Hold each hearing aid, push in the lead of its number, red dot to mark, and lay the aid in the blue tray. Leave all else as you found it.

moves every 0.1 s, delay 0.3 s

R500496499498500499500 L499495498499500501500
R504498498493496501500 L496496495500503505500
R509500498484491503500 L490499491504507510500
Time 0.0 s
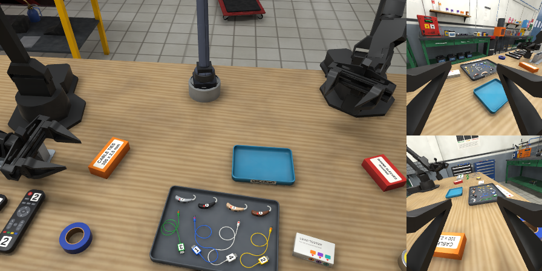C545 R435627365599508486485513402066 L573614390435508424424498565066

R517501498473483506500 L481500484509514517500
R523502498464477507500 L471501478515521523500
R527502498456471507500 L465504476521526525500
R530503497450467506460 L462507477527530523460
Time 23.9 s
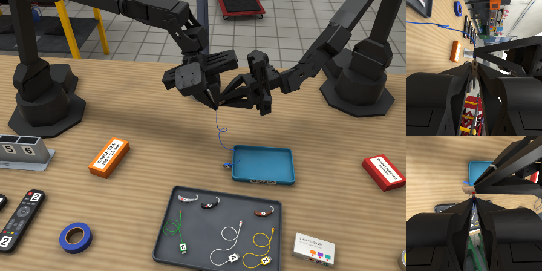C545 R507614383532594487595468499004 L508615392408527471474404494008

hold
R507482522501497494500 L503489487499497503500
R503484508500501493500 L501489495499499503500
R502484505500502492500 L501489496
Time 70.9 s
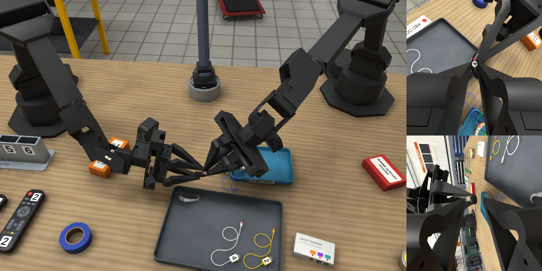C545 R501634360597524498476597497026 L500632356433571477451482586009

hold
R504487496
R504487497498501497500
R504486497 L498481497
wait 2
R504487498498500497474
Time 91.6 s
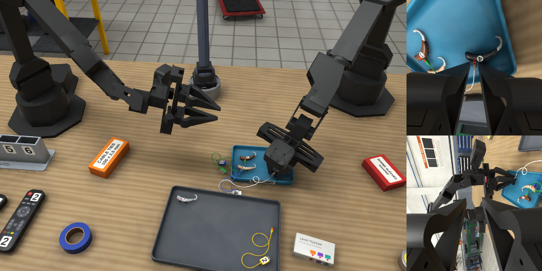C545 R510612381597523497477597494022 L539655372470594487580518443012

R470509481498500499500 L493447495498496505500
R457522470500500500500 L488434491500489507500
R446531462500501501500 L475446487508473511500
R440535457501501501504 L461466484516458515508
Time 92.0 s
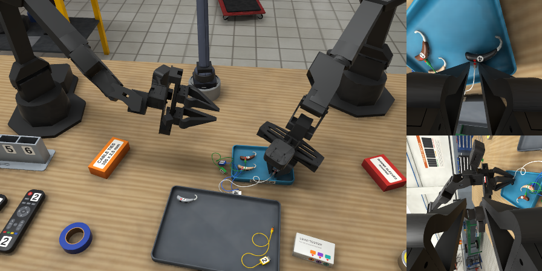C545 R507613380597523498477597494022 L539654373470595488580518443013

R443532460501500501500 L450480480522448518500
R450525467 L444489480526445518500
R464516478500499500500 L442488479528444518500
R476509487 L441486479530445518500
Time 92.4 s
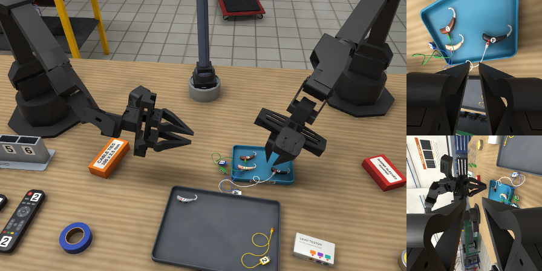C545 R491624369597525497475597495026 L533641369465593488592532477021

R486504494 L442485479532445518500
R492500497 L442484479533446518500
R495498498 L442484480535448517500
R497497498 L443485481536451516500
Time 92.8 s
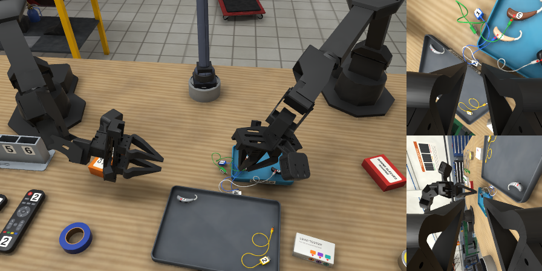C545 R479630361597526498474596496026 L516641363455589493576543549021

L447495483530460514500
L453505485522471511500
L464509490512484508500
L475506495
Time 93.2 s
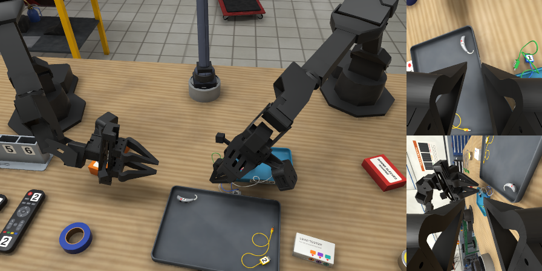C545 R478631361597526498474596495026 L500640357444583497524519595021

L484499498
L490493498
hold
hold
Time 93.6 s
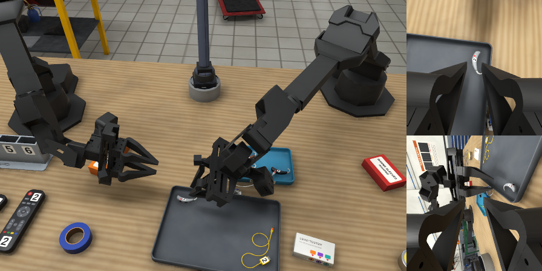C545 R478631361597526498474596495026 L491647354440580499504504600021

hold
L491494500
L489500500
L488503500
L488502501
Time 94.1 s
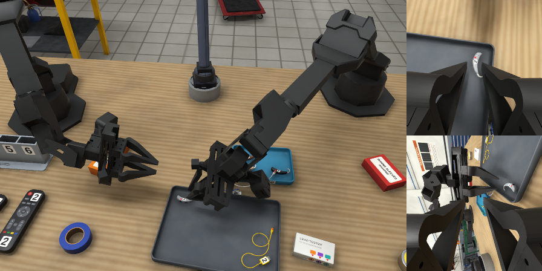C545 R478631361597526498474596495026 L490648354440580499503504600021

L488497500
L489493499
L491491499
L492489499
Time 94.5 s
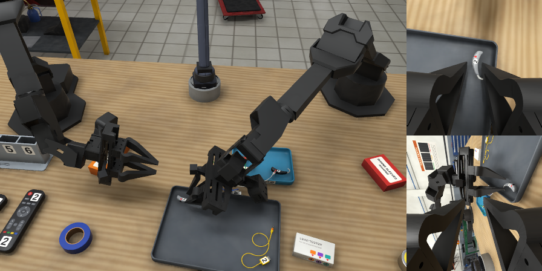C545 R478631361596526498474596495026 L489654354440580499503503600021

hold
L493488499
hold
hold
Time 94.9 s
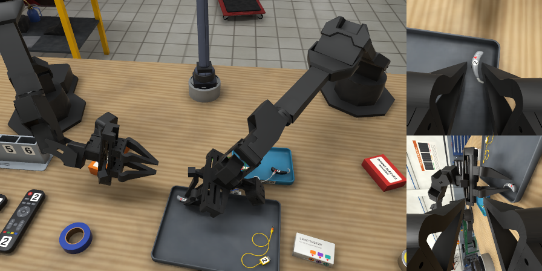C545 R478631361596526498474596495026 L488655354439580499503504600021

L492481499
L491477498497501504500
L491477498
L492479498497500504479
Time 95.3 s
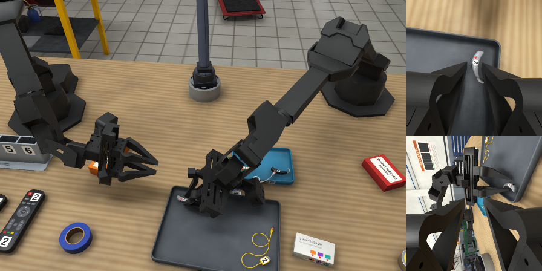C545 R478631361596526498474596496026 L488655354440580499503504600021

hold
L493480499
hold
hold
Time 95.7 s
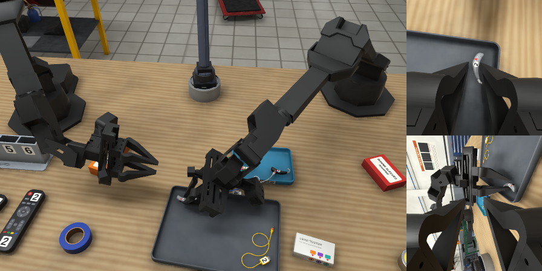C545 R478631361596526498474596496026 L488654354439579498503504600009

hold
hold
L494483500498501503519
hold
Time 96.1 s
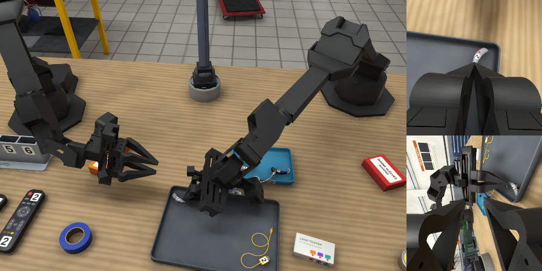C545 R478631361596526498474596496026 L488654354438579498503504600000

hold
hold
hold
hold
hold
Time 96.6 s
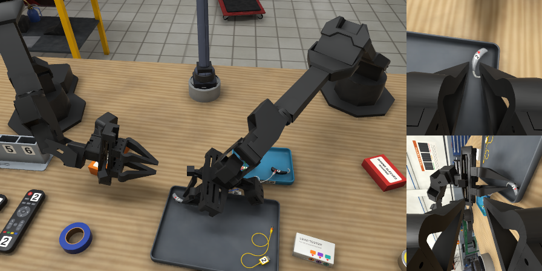C545 R478631361596526498474596496026 L487654354438579498503504600019

hold
L494484497498506503503
L493485495498511504500
L491488495499515504500
L491489493500515505500
L493489493500512504500
L495490495499508504500
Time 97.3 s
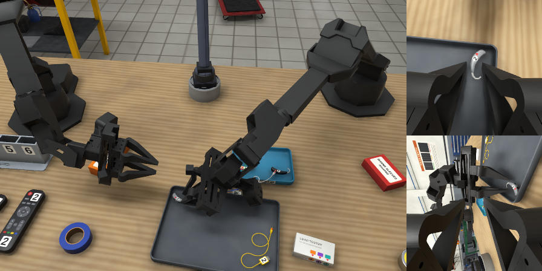C545 R478631361596526498474596496026 L486653355438578503511504599022

L497494497499504503500
L499496497499501502500
L500496497
hold
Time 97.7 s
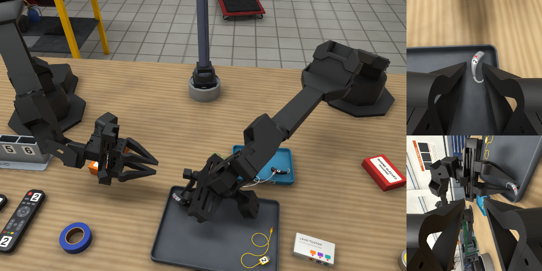C545 R478631361596526498474596496026 L485655355438577513524503597022

hold
hold
L498494496499499502500
L496492495499499503500
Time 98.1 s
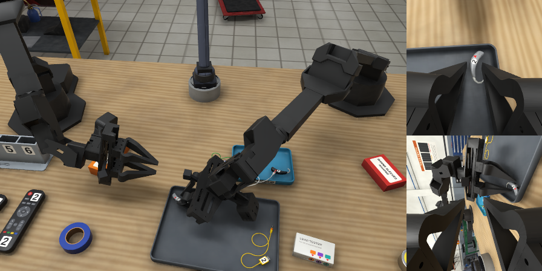C545 R478631361596526498474596496026 L485656355437577513524503597022

L495491494499498503500
L495491494499498503500
L496491495
hold
hold
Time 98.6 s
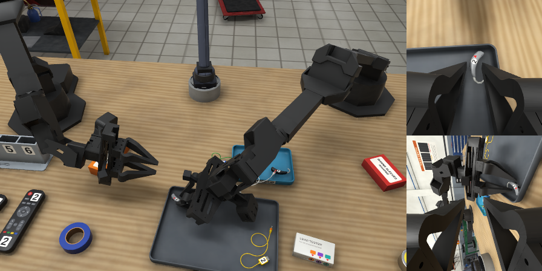C545 R478631361596526498474596496026 L484656354436576513523502597022

L499477494497500502500
L499467493495501502500
L496471496496501502500
L492479500497501502500
L490485500
L489490501
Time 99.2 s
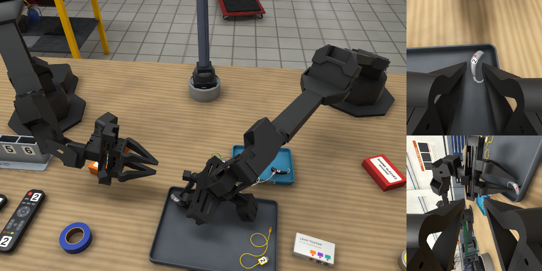C545 R478631361596526498474596496026 L485655354437576513524503597022

L490494501
L492493501
L493491500
hold
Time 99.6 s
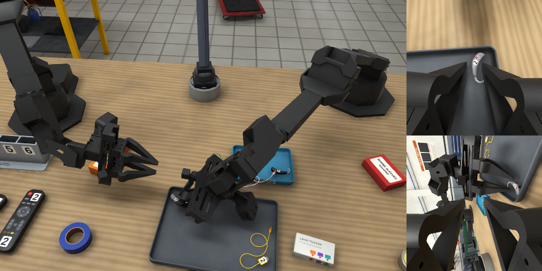C545 R478631361596526498474596496026 L484655354437576513524503597022

hold
L494489501498501502478
hold
hold
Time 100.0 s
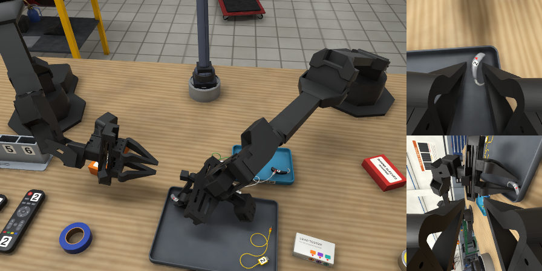C545 R478631361596526498474596496026 L483656354437576513524503597022

hold
hold
hold
L495473498497500503500
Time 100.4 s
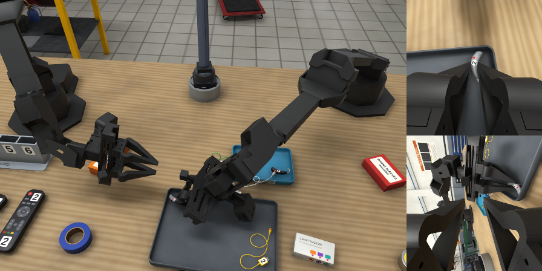C545 R478631361596526498474596496026 L483656354437576513524503597009

L495458498496498504500
L495445500497492506500
R501495498 L496433504498485509500
R506495497 L496432506499476513500
R511495496498501498500 L498438507499469515500
R514494496 L500446507499465516500
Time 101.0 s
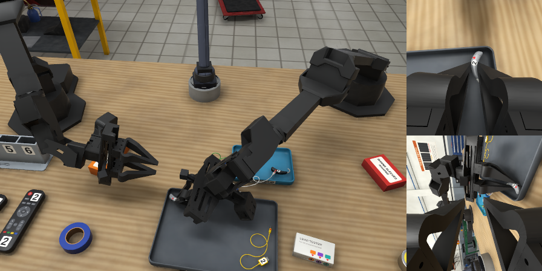C545 R478631361596526498474596496026 L483652354436576510519503598009

R515492496 L502450507499464517500
L503451507498464517500
L503453507498467516500
R505492497 L502456506498474514500
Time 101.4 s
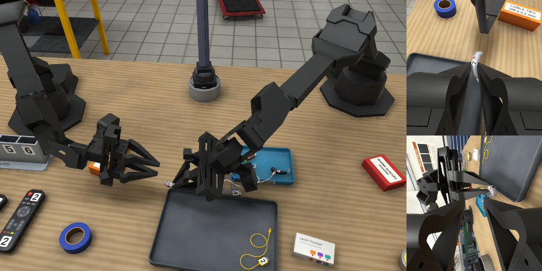C545 R480632361596526497474596496026 L484640355428568488485501599009

R505492497 L500462505497483511500
L500466503496491508500
L500469501496495506500
hold
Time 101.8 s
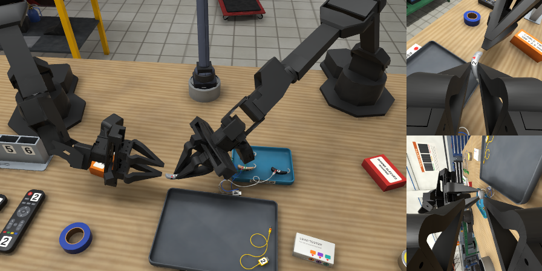C545 R481632360596526497474596496026 L485633357428559463451495587009

hold
hold
hold
R508493497495500499500 L498476500
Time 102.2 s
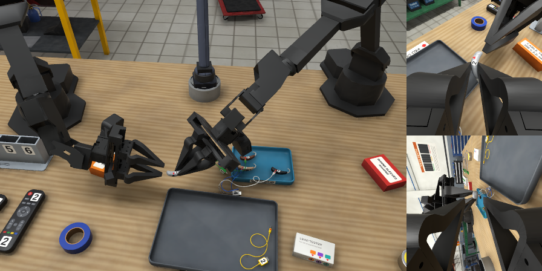C545 R481632360596526497474596496026 L486632357429557458445494584009

R512495497493500500500 L498478499
R515496497491500500500 L498479498
R516496497492500500500 L499479498498499503500
R515496496 L499480498498499503500
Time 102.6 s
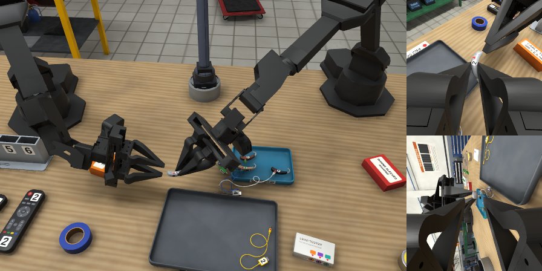C545 R482633360596527496473596494026 L486631357429557458446494584009

R513495495496500499500 L499479498
R511493496
R509492497
R507491497
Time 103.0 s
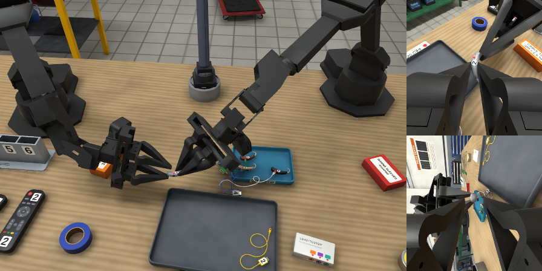C545 R485634360596528495471595489026 L486632357429557458445494583009

hold
hold
hold
R504490497 L498479498
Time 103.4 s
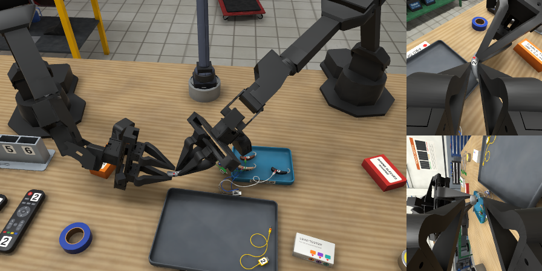C545 R486634360596529495471595488026 L486632357429557458445494583009

R504489497 L499480498
R504488496498501497500
hold
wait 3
R503489498498500498474
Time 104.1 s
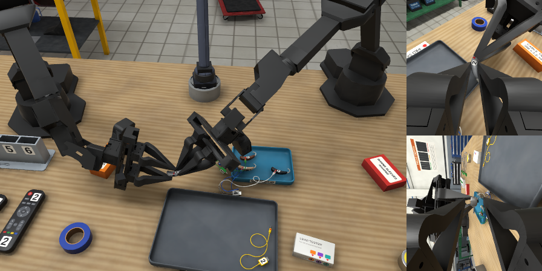C545 R486634359596528494472595489026 L486631357429557458445494584009

hold
hold
hold
hold
hold
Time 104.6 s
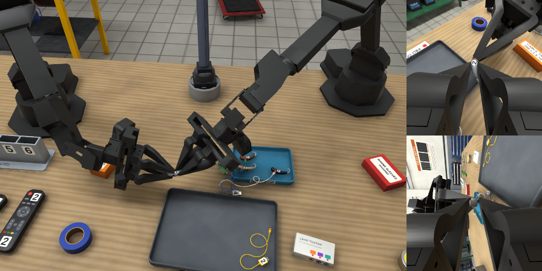C545 R486634359596528494471595489009 L486631357429557458445494584009

hold
hold
L499480498497499503511
hold
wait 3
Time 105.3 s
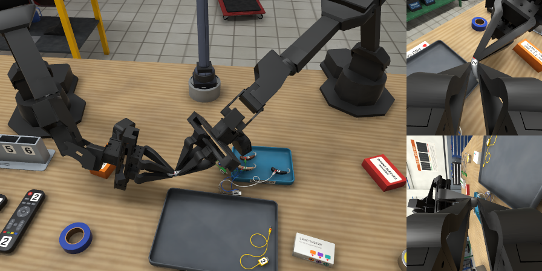C545 R486634359596528494471595489008 L486631357429557457445494583013

hold
L504472500
L510464501497501502500
L519458499491508496500
L528459493483517487500
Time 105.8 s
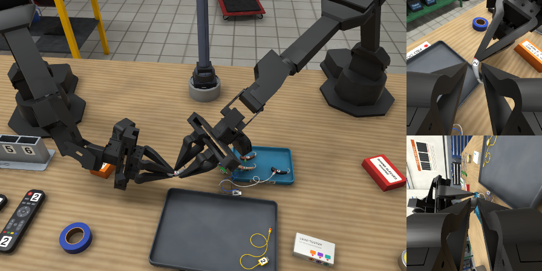C545 R486634359596528494471595489008 L486632357430557457445495583020

L534473483475527477500
R504489500 L536487476471534470490
R508490506499499498500 L536492472469539468500
R515490515500499497500 L534493472469543467500
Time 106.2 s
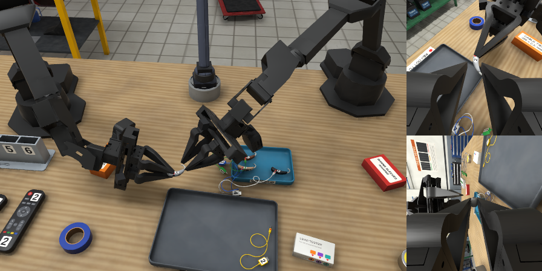C545 R486634359596528494471595489008 L492627357431562462461513591020

R525492526501498497500 L536500473471545466500
R532495533503498497500 L536501474473547466500
R532492528502498496500 L537501474475548467500
R526490519501499496500 L538501474478550467500
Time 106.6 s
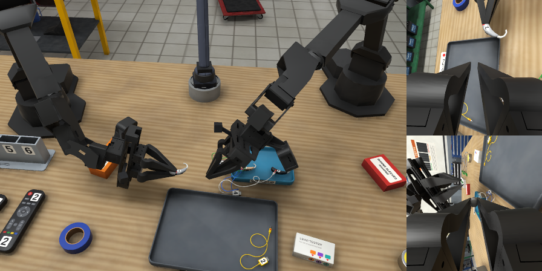C545 R489634362596527495472596490008 L504630350442576470519549585010

R518489508 L539501474481551468500
R512488502 L540501474484552468500
R509489499 L541502473488553469500
R507490499498500497500 L541505473491552471500
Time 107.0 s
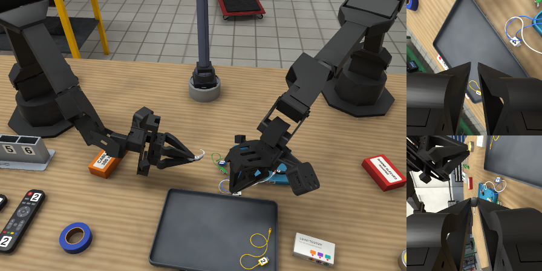C545 R497633370597526497474596492008 L516634344460589478578546543010

L533513476494542477500
L523521480496529485500
L512521487498516492500
L505516493499508496500
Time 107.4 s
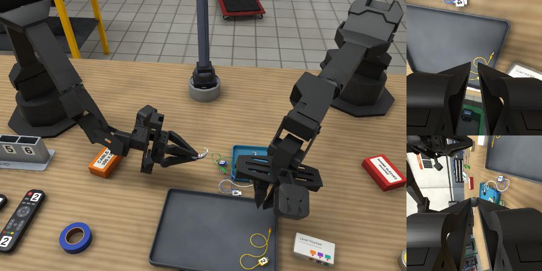C545 R498633370597525497475596492008 L529640337482597487597516484010

L501507494
L500500494
hold
hold
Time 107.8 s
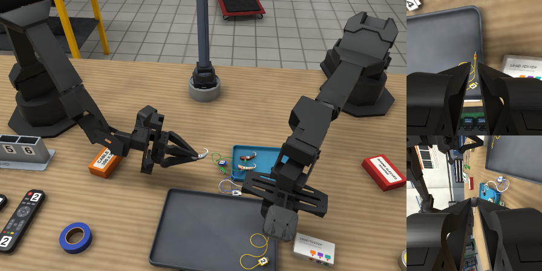C545 R498633370597525497475596492008 L533649335489599490595508470010

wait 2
L496496497498500502500
L493502498498501503500
L493506498
L495507498
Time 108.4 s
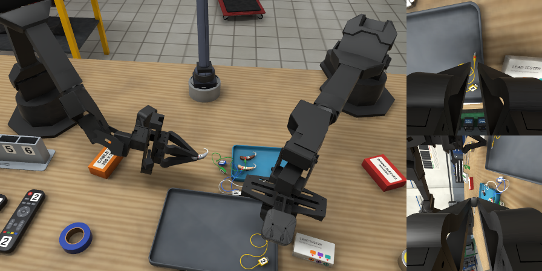C545 R498633370597525497475596492008 L532650335489599490595508470010

L497505498
L499502498
L499500498
L500499498
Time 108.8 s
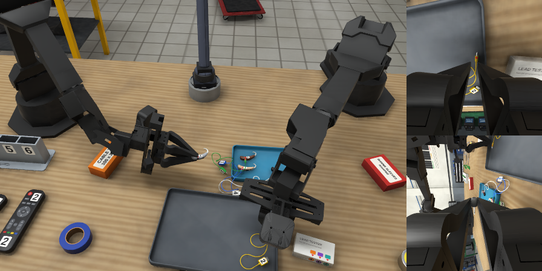C545 R499633370597525497475596492008 L531654334487599489595509470010

hold
hold
hold
hold
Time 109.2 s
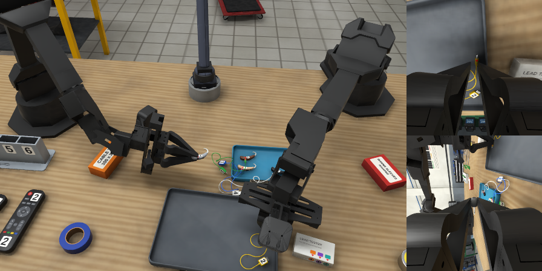C545 R499633370597525497475596492008 L531656334487599489595509469010

hold
hold
hold
hold
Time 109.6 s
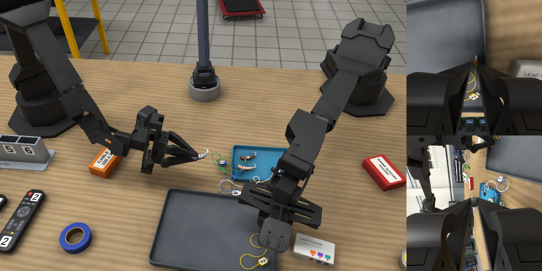C545 R499633370597525497475596492008 L531656334487599489595509469010

L499493498498499501490
hold
hold
L499493498499500501500
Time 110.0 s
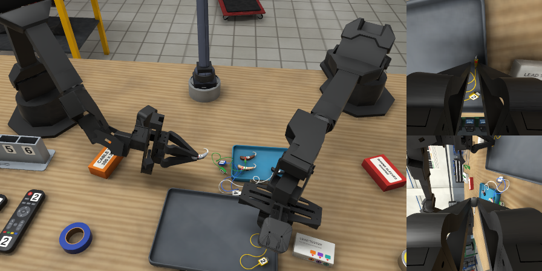C545 R499633370597525497475596492008 L531656334487599489595509469010

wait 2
L495475497497500502500
L490457497496499504500
L477441503496494508500
L461430512496487513500
L442427525497480518500
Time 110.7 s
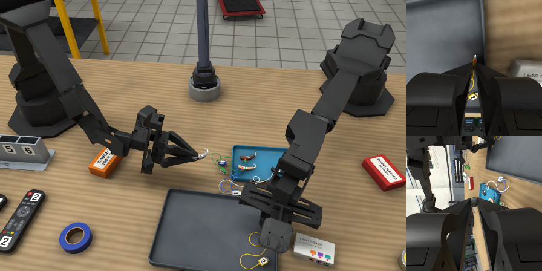C545 R499633370597525497475596492008 L532656335488599490595509470004

L428430535497476522500
L421433540497474525500
L423435542497475525500
L437447540498480520500
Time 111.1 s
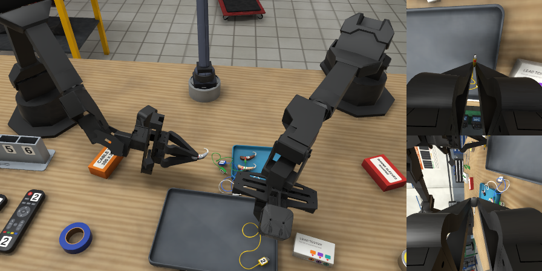C545 R499633370597525497475596492008 L522644339481597488598518488004

L454458536498485515500
L472468528
L486472519
L494474512497498505500
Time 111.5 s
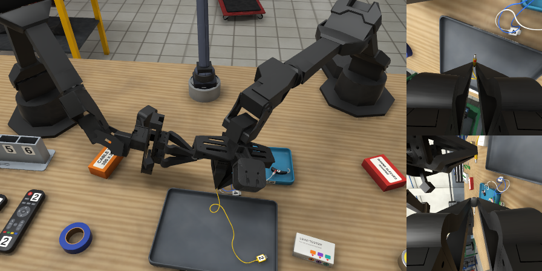C545 R499633370597525497475596492008 L500633352465592481591538515004

L498475507
hold
hold
L496475503
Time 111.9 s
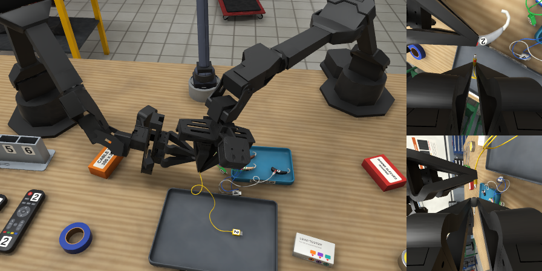C545 R499633370597525497475596492008 L495632358463590479589541520004

hold
R504490499 L496475503497501503500
R503489500 L496479503498501501500
L495483503500500499500
R503488500 L494484502500500498500
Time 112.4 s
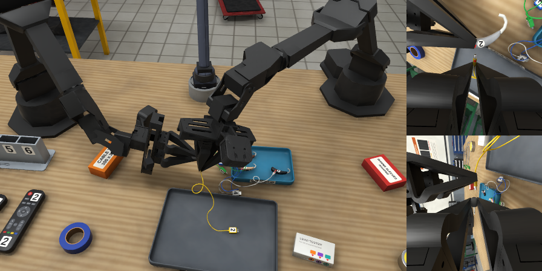C545 R499633370597525497475596492008 L495632359463590479589541521004

L494489503500500498500
L494489503500500498500
hold
L494486502
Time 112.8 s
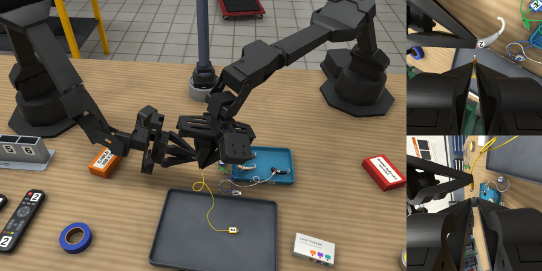C545 R499633370597525497475596492008 L496631359466592481590538522004

L495486501498501502500
hold
hold
R502487500 L495485501
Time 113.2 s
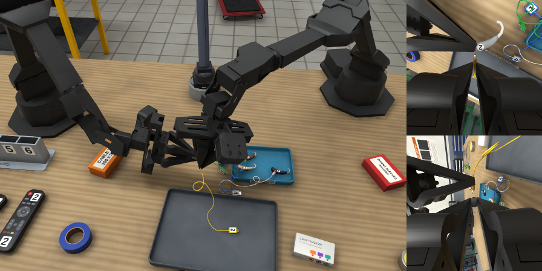C545 R499633370597525497475596492008 L495631360469593482591534522004

L494484502499502503500
R502486500499499496500 L494484503500502504500
L493484504
L494486503500501503500
L495486502
L495486502499501503500
hold
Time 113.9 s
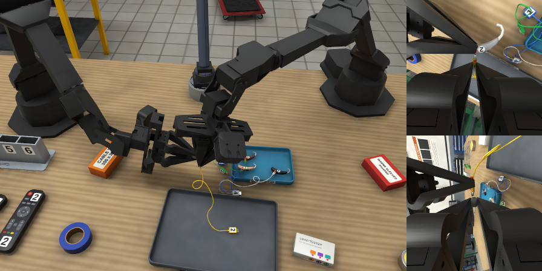C545 R499633371597524497476597492008 L495631361468593484591535522004

hold
L496485502498503503500
L497485503498504502500
L497485503498505502500
L497485504
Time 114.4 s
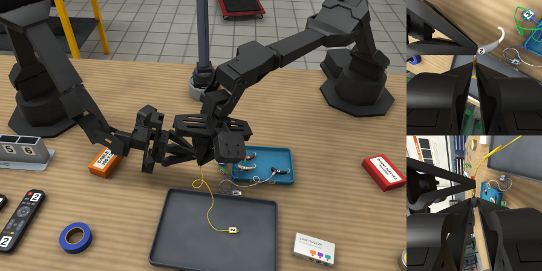C545 R499633371597524498476597492008 L495631361468594484591534522004

L497485503499503502500
R501489497499501498500 L497485503
hold
hold
